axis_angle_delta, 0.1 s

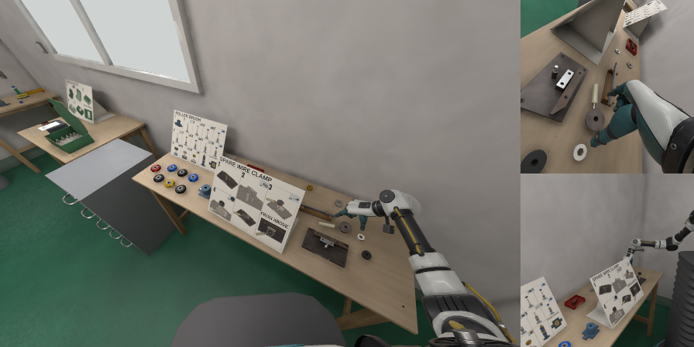R 434 -413 84, 1 0 -100, 61 79 0, 66, tips 15 -9 124, 15 102 125, 6 43 74, -10 40 66, -22 40 59. Base. Camera 74 -11 765, 70 -4 -71, -6 -100 0

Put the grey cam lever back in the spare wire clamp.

position: 0.4 -0.7 0.0; rotation: 0.22 0.96 -0.16 1.0; gripper: 6.6; thumb: 0.0 0.0 0.0; index: 0.0 0.0 0.1; middle: 0.0 0.0 0.0; ring: 0.0 0.0 0.0; little: 0.0 0.0 0.0
base: 0.0 0.0 0.0
